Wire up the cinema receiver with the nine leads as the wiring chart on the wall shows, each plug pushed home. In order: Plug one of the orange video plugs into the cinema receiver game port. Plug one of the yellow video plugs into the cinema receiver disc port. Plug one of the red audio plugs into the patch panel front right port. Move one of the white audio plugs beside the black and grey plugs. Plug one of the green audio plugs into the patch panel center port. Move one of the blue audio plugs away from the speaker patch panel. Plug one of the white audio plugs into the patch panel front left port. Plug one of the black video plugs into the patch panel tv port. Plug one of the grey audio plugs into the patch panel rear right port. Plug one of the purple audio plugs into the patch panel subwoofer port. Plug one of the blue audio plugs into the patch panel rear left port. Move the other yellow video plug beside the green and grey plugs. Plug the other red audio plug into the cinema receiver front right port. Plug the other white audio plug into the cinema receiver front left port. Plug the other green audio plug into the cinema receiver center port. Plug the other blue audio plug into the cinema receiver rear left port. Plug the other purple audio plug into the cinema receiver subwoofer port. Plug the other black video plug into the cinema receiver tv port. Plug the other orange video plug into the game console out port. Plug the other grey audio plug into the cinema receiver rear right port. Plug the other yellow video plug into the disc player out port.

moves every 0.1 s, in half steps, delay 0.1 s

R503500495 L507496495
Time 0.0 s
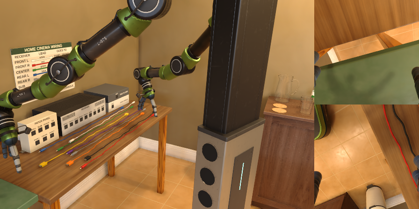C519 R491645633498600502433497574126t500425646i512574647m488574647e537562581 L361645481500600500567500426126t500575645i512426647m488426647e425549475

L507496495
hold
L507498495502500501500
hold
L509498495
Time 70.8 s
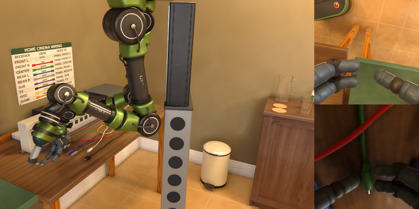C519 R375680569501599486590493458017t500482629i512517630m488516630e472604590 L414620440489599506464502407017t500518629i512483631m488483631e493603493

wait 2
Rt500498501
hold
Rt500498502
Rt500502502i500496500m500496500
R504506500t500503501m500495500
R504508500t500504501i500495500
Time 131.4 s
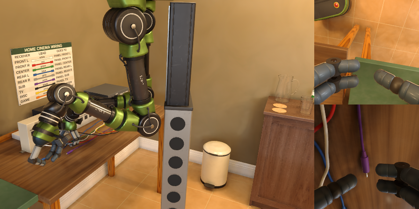C519 R391670562501599486589492455023t500479629i512520631m488520631e485605594 L414620440489599506464502407017t500518629i512483631m488483631e493603493

R502500501
hold
Rt500503500i500497500m500497500
R503510499t500504498i500497498m500497499
R503524499500498500500t500502500i500498500m500498500
R503538499t500505498i500496499m500497499
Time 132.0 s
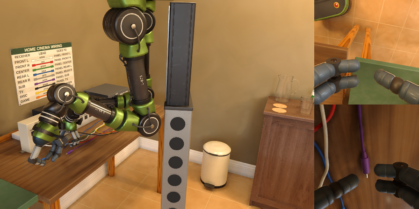C519 R391671562501599486589493456018t500482629i512517630m488517630e486605594 L414620440489599506464502407017t500518629i512483631m488483631e493603493

R503544499t500500501i500500501m500500501
R502542501t500499501
R504536502
R504528502
R502522501
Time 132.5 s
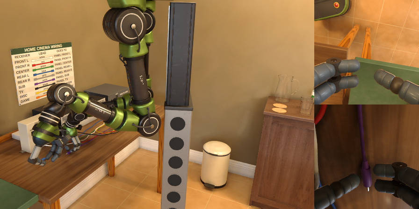C519 R391679562501599486590492456017t500482629i512517631m488517631e484605593 L414620440489599506464502407017t500518629i512483631m488483631e493603493

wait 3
R504504500
Rt500498502
hold
Rt500501502i500496500m500496500
R504506500t500504501i500495500m500495500
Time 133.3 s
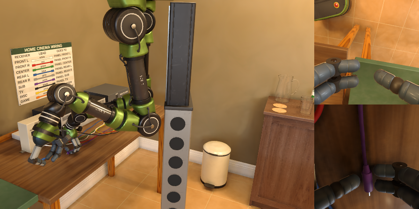C519 R390680562501599486590493456017t500483629i512517631m488517631e484605593 L414620440489599506464502407017t500518629i512483631m488483631e493603493

R504510500i500495500m500494500
Rt500504501i500495500m500494500
Rt500499501i500499500m500499500
Rt500505497i500495497m500495497
R504508500t500513491i500489493m500490492
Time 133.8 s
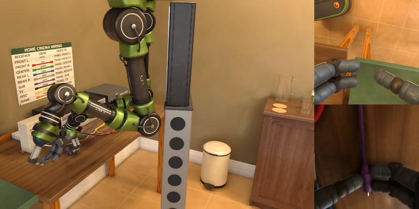C519 R390680562501599486590493456008t500487629i512512631m488512632e484605593 L414620440489599506464502407017t500518629i512483631m488483631e493603493

R504496500t500518487i500485491m500485490
R504478502500500500500
R504458502500512500500
R504442502500524500500t500512492i500487493m500488493
R503430499500542500500t500509495i500489494m500490495
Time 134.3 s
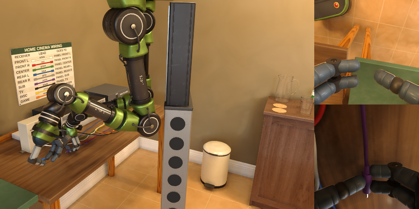C519 R391677562501599486588493454004t500490625i512512630m488511630e485605593 L414620440489599506464502407017t500518629i512483631m488483631e493603493

R503424499500554500500
R498422499500562500500t500510494m500489494
R493426501500566500500t500513492i500487493m500488493
R483432503498570499500t500514490i500486492m500487492
R473440505499570497500t500515489i500485491m500486491
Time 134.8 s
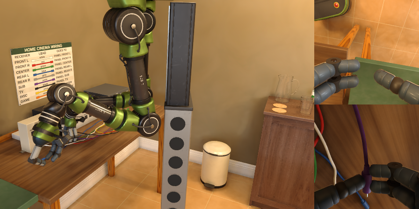C519 R390663562495599486565493424004t500490626i512512630m488511630e483605593 L414620440489599506464502407017t500518629i512483631m488483631e493603493

R461450507499570497500t500515490
R452460507501570498500
R446468509501570498500t500513492m500486492
R442474509501570498500t500510495i500488494m500489494
R437480511501570498500t500509495i500489494m500490494
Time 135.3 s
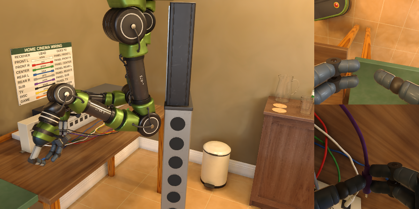C519 R381654563490599489523492403004t500490626i512512630m488510630e471604588 L414620440489599506464502407017t500518629i512483631m488483631e493603493

R433484514500570500500
R430488515500566500500t500510494
R429494516500562500500
R432502520500552500500
R436510522500540500500
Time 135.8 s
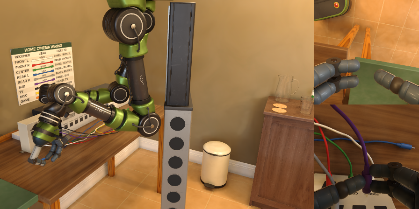C519 R368652566487599494477491403004t500490626i512512631m488510630e454600582 L414620440489599506464502407017t500518629i512483631m488483631e493603493

R447516521498526499500
R461516516
R476512513
hold
hold
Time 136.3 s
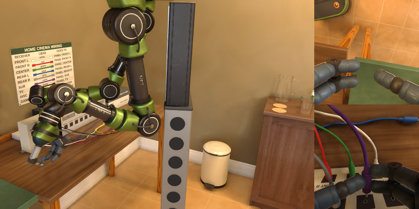C519 R358655569487599496463491407004t500490626i512512631m488510630e442595580 L414620440489599506464502407017t500518629i512483631m488483631e493603493

hold
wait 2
R499500502501498498500
R497500505
R494500508499496497500
R493502510499496497500
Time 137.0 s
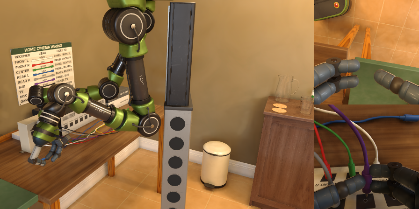C519 R358656570487599496464492407004t500490626i512512631m488510630e441595580 L414620440489599507464502407017t500518629i512483631m488483631e493603493

R491500509
R492500507
R492498507
R490498506
R490498506
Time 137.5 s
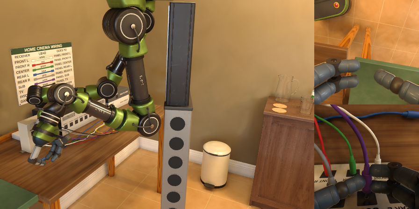C519 R356656571489599495465492407004t500490626i512512631m488510630e439594580 L414620440489599506464502407017t500518629i512483631m488483631e493603493

R490498506
R488498507t500511493i500488493m500489494
R487498509t500513491i500487492m500488493
R484500510t500514490i500485491m500486492
R484500510t500515489m500486491
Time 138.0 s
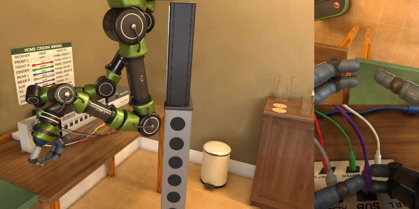C519 R354656572489599495465492407004t500490626i512512631m488510630e437593580 L414620440489599507464502407017t500518629i512483631m488483631e493603493

R484498510t500515490
R481498511i500484490
R479498512
R480498513
R487498509
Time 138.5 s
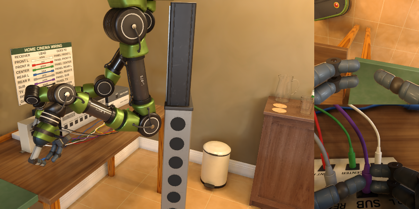C519 R352656573489599495465492406003t500490625i512512631m488510630e435592580 L414620440489599507464502407017t500518629i512483631m488483631e493603493

R490498506
R496498504
R499498502
R502498501
hold
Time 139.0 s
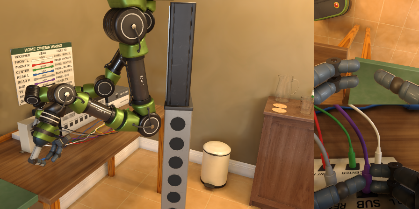C519 R352656573488599496465492407003t500490625i512512631m488510630e436592580 L414620440489599507464502407017t500518629i512483631m488483631e493603493

hold
hold
R502498501
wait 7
Rt500514491i500486491
Rt500507496i500493496m500493496
Rt500499500i500499500m500499500
Rt500498500i500501500m500501500
Rt500498500i500502500m500503500
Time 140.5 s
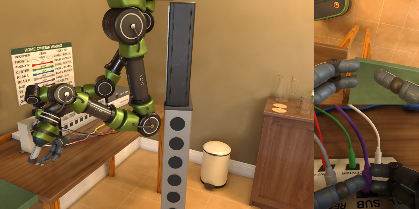C519 R353656573488599495465492407005t500489626i512512631m488511630e436592580 L414620440489599506464502407017t500518629i512483631m488483631e493603493

Rt500497499i500504499m500504499
Rt500493501i500507499m500508500
Rt500490503i500507499
Rt500494503i500504500
hold
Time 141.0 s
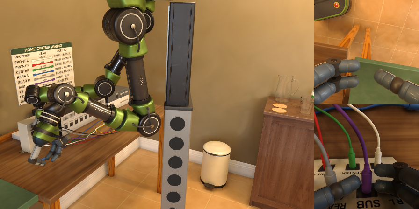C519 R352656573488599495465492407019t500482627i512519630m488518630e436592580 L414620440489599507464502407017t500518629i512483631m488483631e493603493

Rt500500501
R507492499t500500501
R513480495
R521466488500494500500
R529458478500484500500
R533466465500470500500
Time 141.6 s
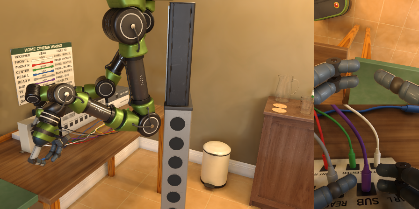C519 R354654572488599495466492406024t500479629i512520631m488520631e438593580 L414620440489599506464502407017t500518629i512483631m488483631e493603493

R529482450500454500500
R525500441499440502500
R518512437501432503500
R514520440501430503500
R512524444501428503500
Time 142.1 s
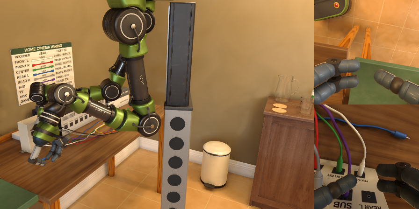C519 R359651562490599492496492400024t500479629i512520631m488520631e445596579 L414620440489599507464502407017t500518629i512483631m488483631e493603493

R510528449499428502500
R511532452499428502500
R508534453498428504500
R509538455500428504500
R508542457500430504500
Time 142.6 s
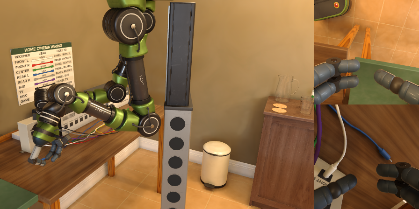C519 R361656552494599488544492410024t500479629i512520631m488520631e450598578 L414620440489599507464502407017t500518629i512483631m488483631e493603493

R507544459500432504500
R508544462499438502500
R508544466499446502500
R505538471499456502500
R505534476499466502500
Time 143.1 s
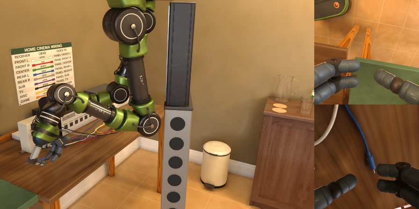C519 R362665543499599487578493438024t500479629i512520631m488520631e454599578 L414620440489599507464502407017t500518629i512483631m488483631e493603493

R504524484499476502500
hold
hold
hold
hold
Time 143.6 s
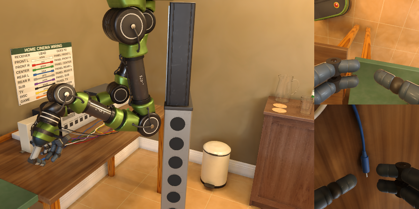C519 R362670540500599486587493452024t500479629i512520631m488520631e454599578 L414620440489599507464502407017t500518629i512483631m488483631e493603493

R502500501t500501500i500499500m500499500
R502512501t500502499m500498499
R504526502t500509495i500494497m500493497
R504538502498502499500t500503499i500498499m500498499
R504542502t500508496i500493497m500494497
R502540501t500499502i500500501m500500501
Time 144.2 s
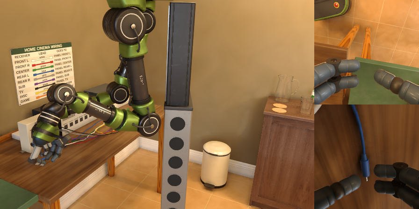C519 R362673540500599486587493452014t500485626i512517629m488516629e453599578 L414620440489599507464502407017t500518629i512483631m488483631e493603493

R502536501t500497503i500501502m500502502
R502528501
R502520501m500502501
hold
hold
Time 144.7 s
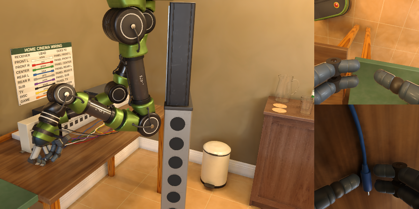C519 R362680540500599486587493451017t500483629i512517631m488517630e451598577 L414620440489599507464502407017t500518629i512483631m488483631e493603493

Rt500498501
hold
R504504500500500500500
Rt500497502
Rt500502502i500496500m500496500
R504506502t500503501i500495500m500495500
R504508502t500504501i500495500
